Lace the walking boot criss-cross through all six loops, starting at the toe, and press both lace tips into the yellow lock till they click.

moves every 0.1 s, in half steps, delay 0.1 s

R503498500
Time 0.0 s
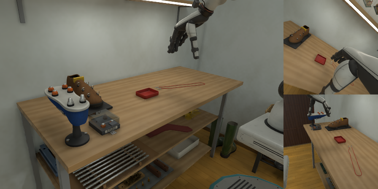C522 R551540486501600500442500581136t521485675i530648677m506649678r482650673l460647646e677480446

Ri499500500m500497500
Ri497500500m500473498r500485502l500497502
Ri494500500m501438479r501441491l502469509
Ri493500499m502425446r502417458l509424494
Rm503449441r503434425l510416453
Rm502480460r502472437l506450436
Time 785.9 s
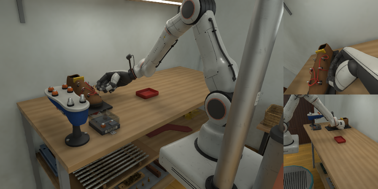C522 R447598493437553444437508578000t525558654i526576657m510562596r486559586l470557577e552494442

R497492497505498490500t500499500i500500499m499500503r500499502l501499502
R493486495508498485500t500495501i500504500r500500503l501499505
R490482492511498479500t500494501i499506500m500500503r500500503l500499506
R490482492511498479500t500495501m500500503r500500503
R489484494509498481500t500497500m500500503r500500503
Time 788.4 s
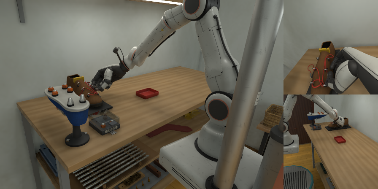C522 R443596491451571449438513577000t524551654i526582656m509562605r486557594l470556584e551490433

hold
hold
Ri499503503
hold
hold
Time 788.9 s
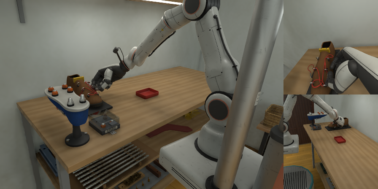C522 R443596491451571449438513577000t524551654i526582656m509562605r486557594l470556584e551490433

Ri499504503
hold
R499502496
R501498499
R506496500499498499500i499504503
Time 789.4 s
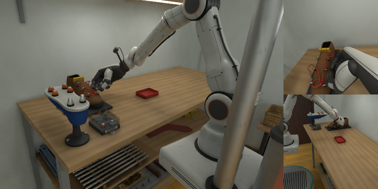C522 R443596491452571449438513577000t524551654i526583657m509562605r486557594l470556584e552490433

R507496499497496497500
R507496499
hold
Ri500498498
R501498499t500504500i501494498
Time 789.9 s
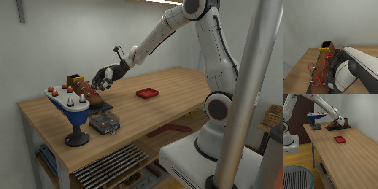C522 R444596491454571447437515576002t524551654i525585659m509562606r486557594l470556584e552490434

Rt500502499i501495497m500500499r500500499
Rt500499500i501498499r499500500
Rt500499500i500499499m499500500
Rt500502500i500497499m500500499r500500499l501500499
Rt500503499i500496499m500500495r500500496l501501496
